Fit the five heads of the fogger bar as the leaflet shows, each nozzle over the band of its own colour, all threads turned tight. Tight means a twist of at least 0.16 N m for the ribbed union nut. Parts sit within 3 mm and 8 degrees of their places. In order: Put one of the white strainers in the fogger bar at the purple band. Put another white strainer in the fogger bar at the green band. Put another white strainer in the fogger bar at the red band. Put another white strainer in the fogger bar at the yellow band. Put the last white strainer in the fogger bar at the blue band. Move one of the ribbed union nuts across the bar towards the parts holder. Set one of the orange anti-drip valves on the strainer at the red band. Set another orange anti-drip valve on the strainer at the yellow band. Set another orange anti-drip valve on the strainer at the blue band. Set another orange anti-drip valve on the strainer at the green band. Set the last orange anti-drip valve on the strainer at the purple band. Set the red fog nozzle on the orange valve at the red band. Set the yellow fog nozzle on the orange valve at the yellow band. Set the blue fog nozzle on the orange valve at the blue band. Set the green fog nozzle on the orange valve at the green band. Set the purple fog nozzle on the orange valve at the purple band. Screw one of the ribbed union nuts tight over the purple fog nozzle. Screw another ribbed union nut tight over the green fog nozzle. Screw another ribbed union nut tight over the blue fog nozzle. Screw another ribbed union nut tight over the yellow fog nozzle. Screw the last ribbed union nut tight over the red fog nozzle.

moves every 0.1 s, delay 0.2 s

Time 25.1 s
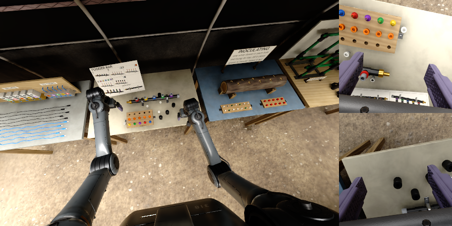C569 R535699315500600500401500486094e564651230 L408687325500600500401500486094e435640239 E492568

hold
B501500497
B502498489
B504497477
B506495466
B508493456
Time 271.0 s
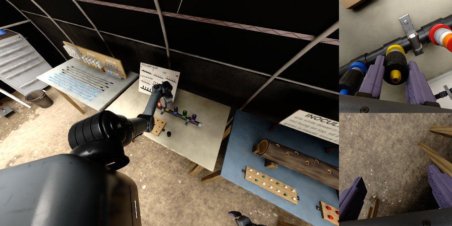C555 R586699218500600500471500596094e506650176 L494696413500600500476500597034e464636335 E573555

L500501500500555500500
L500501500500555501500e494492510
L500501500501554500500e497498502
L500501500501554500500e498500501
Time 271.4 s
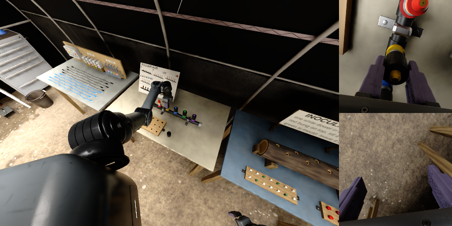C555 R586699218500600500471500596094e506650176 L494696413500600499556500583034e462631341 E573555

L500501500501555500500e499501499
L500501500501555500500e499501499
L500501500500555500500e499500500
L500501500500554500500e500501499
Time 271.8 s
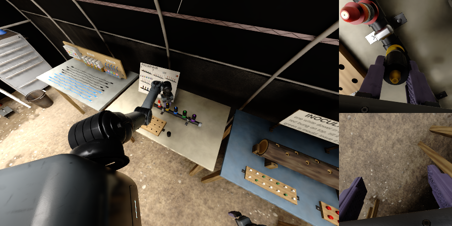C555 R586699218500600500471500596094e506650176 L494696413500600500599500514034e461631341 E573555

L500501500500554500500e499502498
L500501500500553500500e497498503
L500501500500546500500
L499501500500537500510
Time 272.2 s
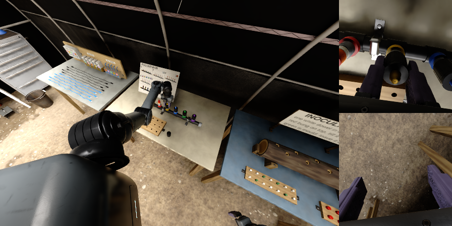C555 R586699218500600500471500596094e506651176 L494696413500600500577500436034e461630342 E573555

L499501500500523500509
L500501500500510500500
L500501500500504500500
L500501500500501500500
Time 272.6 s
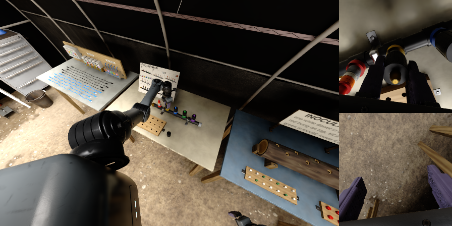C555 R586699218500600500471500596094e506651176 L494696413500600500548500412035e458627345 E573555

hold
L499499500
hold
L500500500
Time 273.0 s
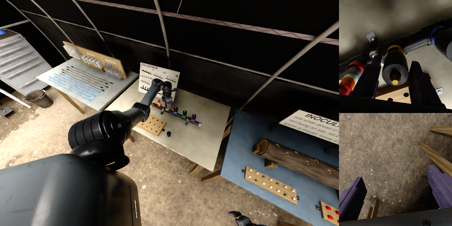C555 R586699218500600500471500596094e506650176 L494697413500600500547500412043e458627345 E573555

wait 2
L500500500500481500500e505507493
L500500500500461500500
L500500499500451500500
L500500500500448500500e509514482
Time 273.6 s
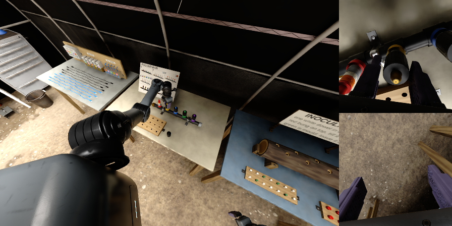C555 R586699218500600500471500596094e506651176 L494696413500600500564500423043e460630343 E573555

L500500500500447500500
L500501500500446501500
L500500501501446501500
L500500500501447500500
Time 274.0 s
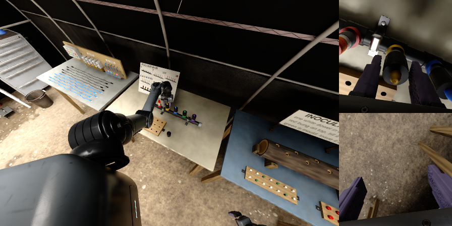C555 R586699218500600500471500596094e506651176 L494696413500600499600500494043e464635335 E573555

L500500499500447500500
L500500500500446500500
L500500501501447501500
L500501500500447501500
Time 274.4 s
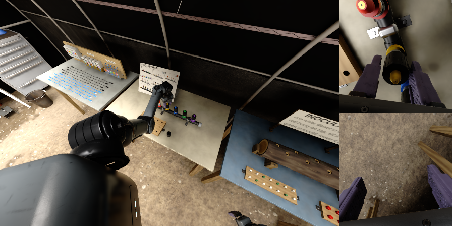C555 R586699218500600500471500596094e506651176 L494696413500600500572500570043e465639330 E573555

L500500500500446500500
L500499500500446500500
L500500500500446500500
L500500500500447500500
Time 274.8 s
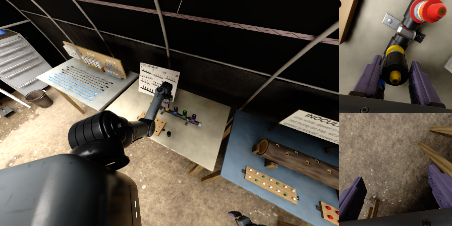C555 R586699218500600500471500596094e506650176 L494696413500600500496500600043e466640327 E573555

L500500500500447500500
L500500500500446501500
L500500500500446501500
L500500501500447500500
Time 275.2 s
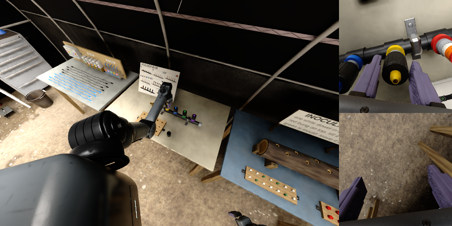C555 R586699218500600500471500596094e506651176 L494697413500600500424500565043e467640326 E573555

L500500500500447500500
L500500500500446500500
L500500500500446500500
L500500500500447500500e510492509
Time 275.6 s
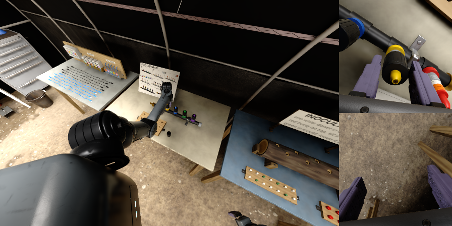C555 R586699218500600500471500596094e506651176 L494696413500600500401500487043e469639328 E573555

L500500500500447501500
L500500500500446501500
L500500500500446500500
L500500500500446500500
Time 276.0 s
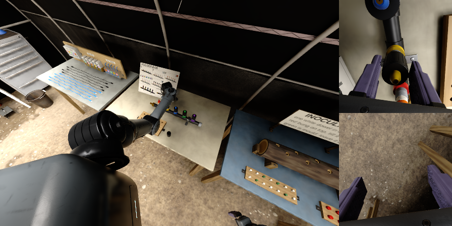C555 R586699218500600500471500596094e506650176 L494696413500600500443500418043e474635332 E573555

L500499500500447500500e514489508
L500499500500447500500e506494504
L500500500500446500500e502497502
L499501500500447501500e501498501
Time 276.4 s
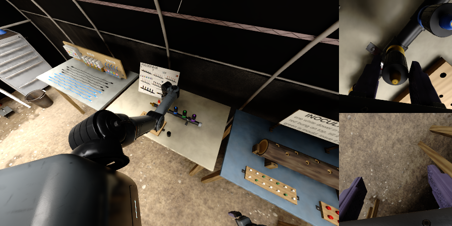C555 R586699218500600500471500596094e506650176 L494696413501600500523500403043e479631335 E573555

L500500500500447500500e499500500
L500500500500446500500e498501500
L500500500500446500500e499501500
L500500500500447500500e502498501
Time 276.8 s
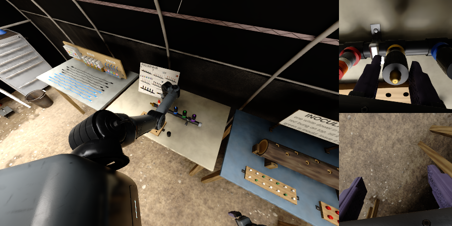C555 R586699218500600500471500596094e506651176 L494697413500600500587500451043e479631335 E573555

L500500501500450500500
L500500500500456500495e513490505
L501499500500472500500
L500501499500488500500
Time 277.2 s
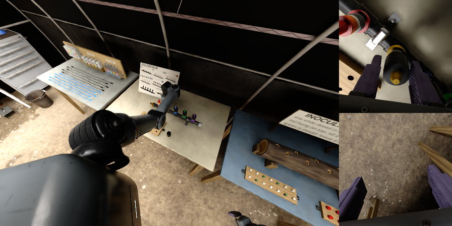C555 R586699218500600500471500596094e506651176 L494697413500600500596500527043e483629336 E573555

hold
L500500500500500500495
hold
L499499500500500500495
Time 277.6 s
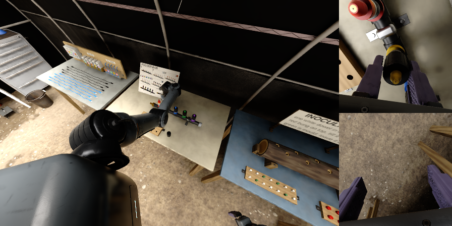C555 R586699218500600500471500596094e506650176 L494697413500600500589500545035e484628337 E573555

hold
L500500500500500500495
hold
hold
L499500501500519500504
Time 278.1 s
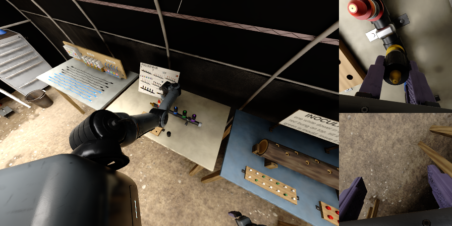C555 R586699218500600500471500596094e506651176 L494697413500600500589500545034e484628337 E573555

L499500501500539500500e485511495
L499500501500549500500
L500500501500553500500
L500500501500554500500
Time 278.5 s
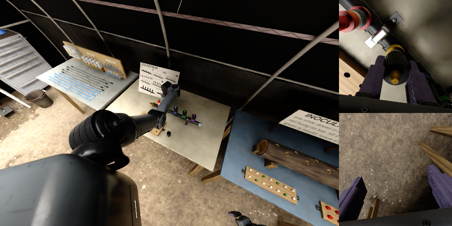C555 R586699218500600500471500596094e506650176 L494697413500600500600500498034e479631335 E573555

L500500501501555500500
L500499500501555500500
L500499500500555500500
L500499500500555501500
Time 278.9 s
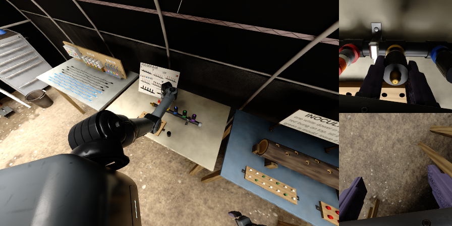C555 R586699218500600500471500596094e506651176 L494697413501600500566500425034e473637331 E573555

L500499500500554501500
L500499500500554500500
L500499500500554500500
L500499500500555500500
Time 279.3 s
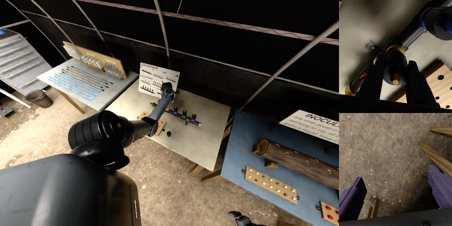C555 R586699218500600500471500596094e506650176 L494697413500600500488500401034e469639328 E573555

L500499500500555500500
L500499500500554500500
L500499500500554500500
L500499500500554500500
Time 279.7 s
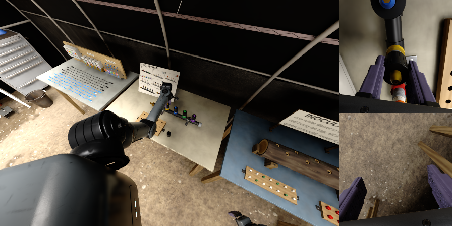C555 R586699218500600500471500596094e506651176 L494697413500600500418500442034e467640327 E573555

L500499500500554500500
L500499500500555500500
L500499500500555500500
L500499500500554500500
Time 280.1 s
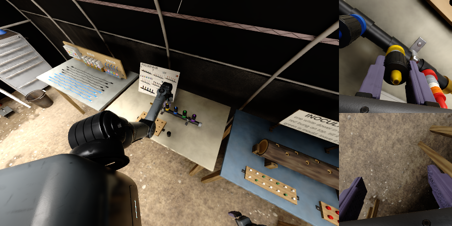C555 R586699218500600500471500596094e506651176 L494697413500600500402500522034e466640327 E573555

L500499500500554500500e497494510
L499499500500554500500
L499499500500554500500
L499499500500554500500
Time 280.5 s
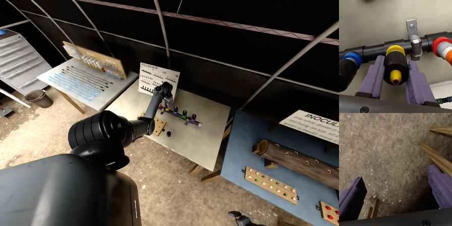C555 R586699218500600500471500596094e506650176 L494697413500600500451500587034e465638331 E573555

L500499500500554500500
L500499500501554500500
L500499500501555500500
L499499500500554500500
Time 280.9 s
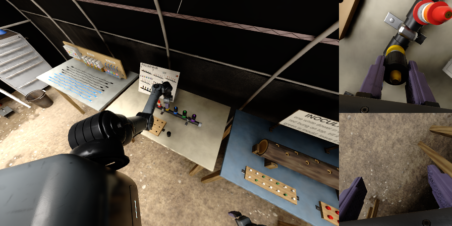C555 R586699218500600500471500596094e506651176 L494697413500600500531500595034e463634337 E573555

L499499500500554500500e495492510
L499499500500554501500e499499502
L499499500501553500500e500501500
L500499500500554500500e499499501
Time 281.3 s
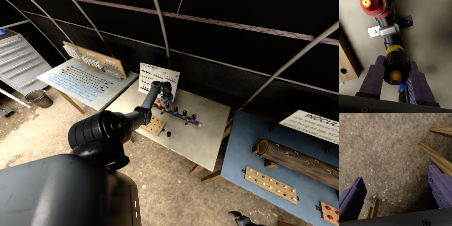C555 R586699218500600500471500596094e506651176 L494697413500600500592500540034e460631341 E573555

L500499500500554500500e500499500
L500499500500554500500e501501499
L500499500500553500500e499497504
L500499501500550500500
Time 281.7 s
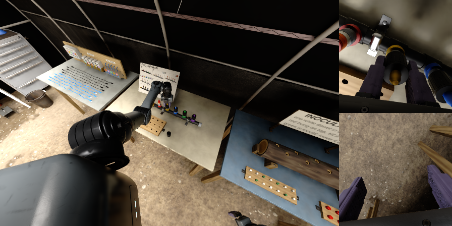C555 R586699218500600500471500596094e506651176 L494697413500600500591500459034e460631341 E573555

L500499500500544500510
L500499500500527500500e496495506
L500499500500511500500
L500499500500503500500
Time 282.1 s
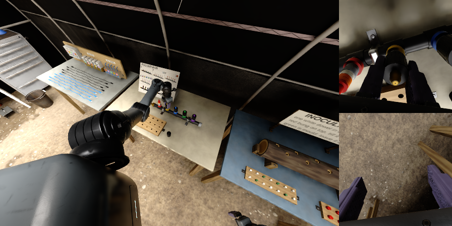C555 R586699218500600500471500596094e506651176 L494697413500600500550500413038e458627346 E573555

hold
L500500500500500500500
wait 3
L500500500500481500500
L501500501500461500500e510514484
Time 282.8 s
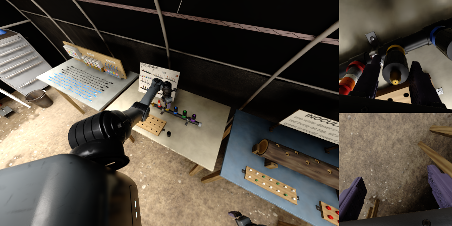C555 R586699218500600500471500596094e506650176 L494697413500600500547500412044e458627346 E573555

L501501500500452500500
L500501498500448500500
L499500500500446501500e508515480
L499500500500446501500
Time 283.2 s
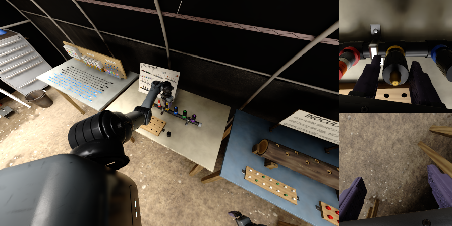C555 R586699218500600500471500596094e506650176 L494697413500600500588499453044e462633339 E573555

L500500499500446500500
L500500500501446500500
L500500501501446501500
L500500500500447501500
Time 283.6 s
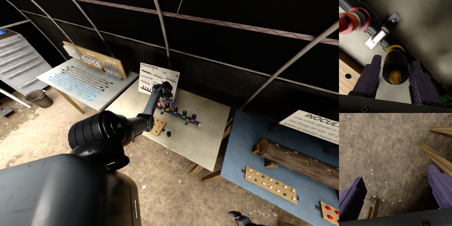C555 R586699218500600500471500596094e506651176 L494697413500600500594500535044e465638332 E573555

L500500500500447500500
L500500500500446500500
L500500500500447500500
L500500500501447500500
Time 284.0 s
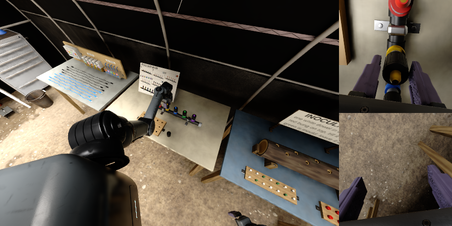C555 R586699218500600500471500596094e506651176 L494697413500600500537500593044e466640328 E573555

L500500500500447500500
L500500500500446500500
L500500501500446501500
L500500500500446501500
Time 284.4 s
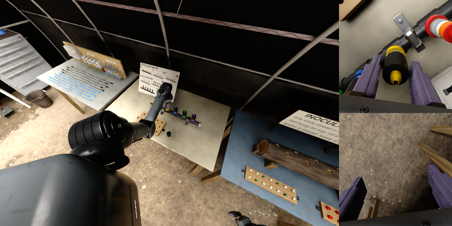C555 R586699218500600500471500596094e506651176 L494697413501600500457500590044e467641326 E573555

L500500500500446500500
L500500500500447500500
L500500501500447500500
L500499501500446500500
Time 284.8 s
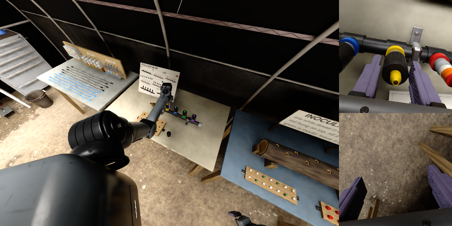C555 R586699218500600500471500596094e506651176 L494697413500600500404500528044e468640327 E573555

L500500500500446500500
L501500499500447500500
L500500499500447500500
L500500500500446500500
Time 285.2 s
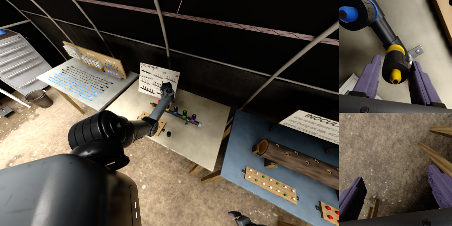C555 R586699218500600500471500596094e506651176 L494697413500600500415500448044e472638330 E573555

L500500501500446500500
L500500501499447500500
L500500500499447501500
L500499500500447501500e509493505
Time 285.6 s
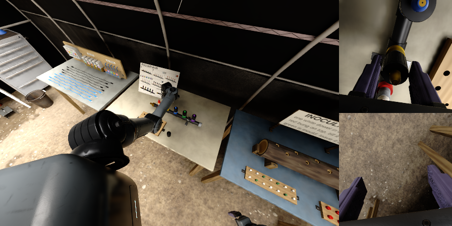C555 R586699218500600500471500596094e506650176 L494697413501600500482501402044e478633334 E573555

L500499500500446500500e500501500
L499501499500446500500e499501500
L500500500500446500500e501499501
L501500500500446500500e500500500
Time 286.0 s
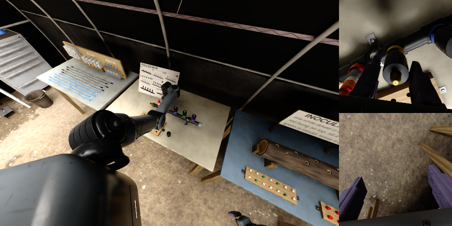C555 R585699218500600500471500596094e506651176 L494697413500600500560500420044e480631335 E573555

L500500500500446500500e498501499
L500500500500447500500e501499501
L500500500500450500500
L500500501500456500495
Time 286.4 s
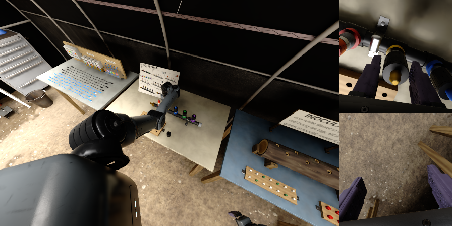C555 R586699218500600500471500596094e506651176 L494697413500600500600500491044e480631335 E573555

L501499500500472500500
L500500499500489501500
L499501499500497501500
L500500500500499500495
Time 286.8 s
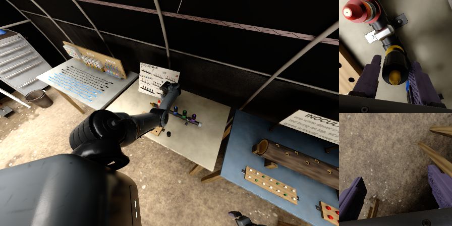C555 R586699218500600500471500596094e506651176 L494697413500600500590500543041e485627337 E573555

hold
L499500500500501500495
hold
L500500500500500500495
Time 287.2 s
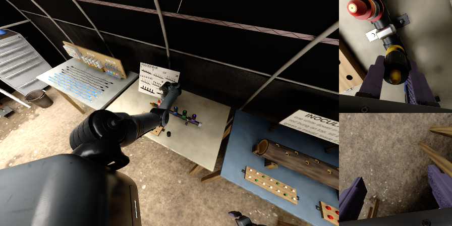C555 R586699218500600500471500596094e506651176 L494697413500600500589500545034e485627337 E573555

hold
hold
L499500501500517500500e491506497
L499500501500535500500
L499500501500546500500
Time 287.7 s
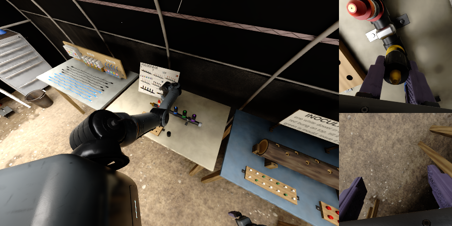C555 R586699218500600500471500596094e506650176 L494697413500600500594500535033e483628336 E573555

L500500501500552500500
L500500501500554500500
L500500501500555500500
L500500501500555500500
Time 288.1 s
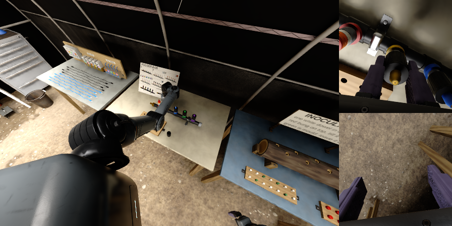C555 R586699218500600500471500596094e506650176 L494697413500600500592500461033e477633333 E573555

L500500500500555500500
L500500500500555500500
L500500500500555501500
L500500500500555501500
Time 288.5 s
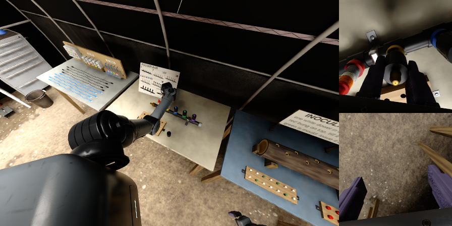C555 R586699218500600500471500596094e506650176 L494697413501600500533500406033e471638329 E573555

L500500500500554500500
L500500500500554500500
L500500500500554500500
L500500500500553500500
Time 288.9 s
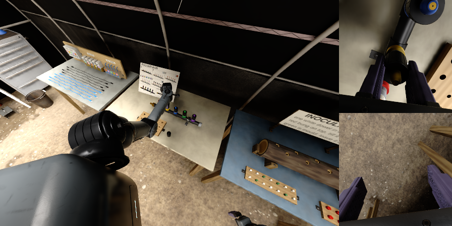C555 R586699218500600500471500596094e506651176 L494697413500600500451500413033e468640327 E573555

L500500500500554500500
L500500500500554500500
L500500500500553500500
L500500500500553500500
